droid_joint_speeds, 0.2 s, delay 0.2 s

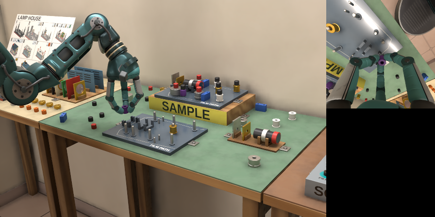R joints 21 21 103 -33 -98 -134, 460 -210 76, 1 1 -100, -19 98 1, 14, tips 0 -12 152, 16 9 152, -13 8 152. Torso joints 664. Base. Camera -397 -944 480, 77 54 -35, 56 -83 -6

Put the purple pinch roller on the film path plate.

[0.21, -0.02, -0.09, 0.03, 0.08, 0.01, 1.00, 0.000, 0.000, 0.000, 0.000, 0.000, 0.000, 0.000, 0.000, 0.000, 0.000, 0.000, 0.000, 0.00]
